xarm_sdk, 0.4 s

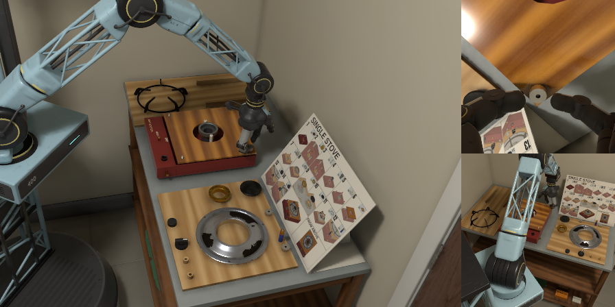R 641 490 96, 0 2 -100, 11 99 2, 31, tips 0 -28 158, 30 111 168, 0 26 160, -30 113 166. Base. Camera 999 -851 1247, -23 72 -65, 93 37 8
arm.set_servo_cartesian([640.5, 490.0, 96.4, 178.7, -0.1, 173.4])
arm.set_gripper_position(172)
arm.move_thumb(0.0, -28.1, 157.9)
arm.move_index(30.3, 111.2, 167.7)
arm.move_middle(0.0, 26.1, 160.3)
arm.move_ring(-30.3, 113.4, 165.9)
base.move(0.0, 0.0, 0.0)

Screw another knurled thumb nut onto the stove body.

arm.set_servo_cartesian([599.8, 429.7, 108.2, 178.5, -0.1, 156.0])
arm.set_gripper_position(190)
arm.move_thumb(0.0, -29.4, 157.7)
arm.move_index(30.3, 123.2, 157.7)
arm.move_middle(0.0, 28.0, 160.2)
arm.move_ring(-30.3, 124.7, 157.5)
